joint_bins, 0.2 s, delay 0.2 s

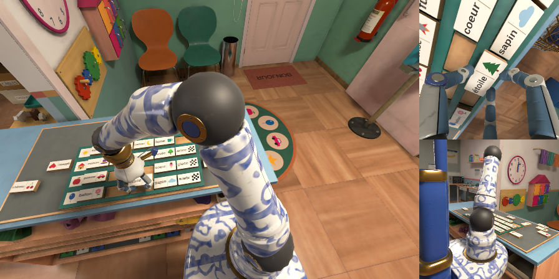R joints -35 24 19 109 -10 49 -120, 331 334 60, 0 0 -100, -100 1 0, 43, tips 0 -37 147, 21 16 144, -20 16 144. Torso joints 495. Base. Camera 14 138 663, 61 -11 -79, -18 -98 0

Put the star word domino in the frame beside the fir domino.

128 128 128 128 128 128 129 51 128 128 128 128 128 128 128 128 128 128 128 128 128
